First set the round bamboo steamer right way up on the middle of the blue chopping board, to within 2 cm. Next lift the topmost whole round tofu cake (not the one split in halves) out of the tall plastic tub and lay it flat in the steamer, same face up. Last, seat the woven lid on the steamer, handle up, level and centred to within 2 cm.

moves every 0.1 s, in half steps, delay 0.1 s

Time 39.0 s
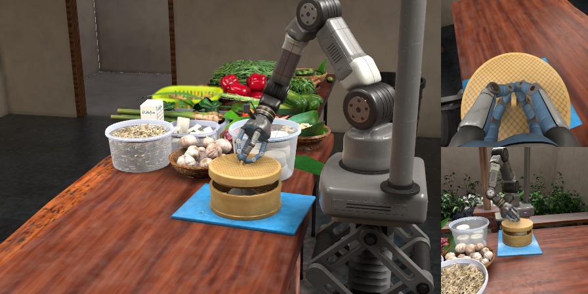C519 R513642651455567441473553580000t500495621i505500622m500509620r488500621e563546657

R502518499m496478484r528497478
R503518501m496478484r528497478
R503514501m496478484r528497478
R503510501m496478484r528497478
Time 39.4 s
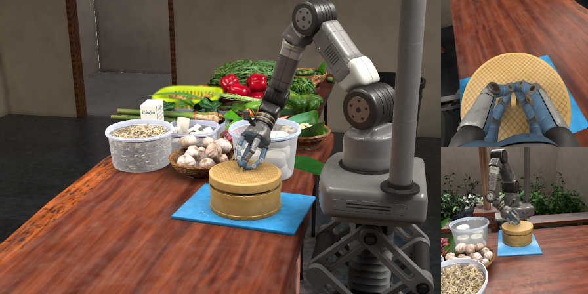C519 R513646651456566440474554580000t500495621i505500622m500509620r488500621e561549660

Rm496478484r528496478
Rm496478484r528496478
Rm496478484r528496478
Rm496478484r528496478
R502498499t500514490i477500483m498483489r523498484
Rt500505497i492500495m499494497r508499496
Rt500499500i501500500m500501500r499500500
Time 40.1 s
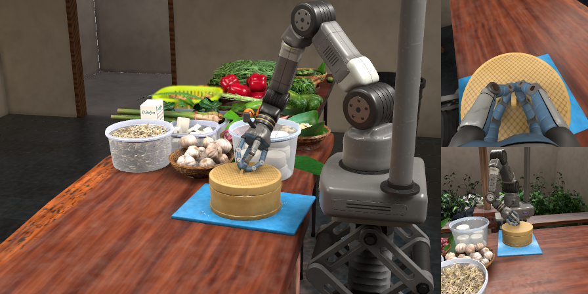C519 R513648651456567440474554580000t500495621i505500622m500509621r488500621e560550661

Rt500497500i503500500m500503500r497500500
Rt500496500i504500500m500504500r495500500
Rt500489501i512500500m500511501r488500501
Rt500489501m500514501r486500501
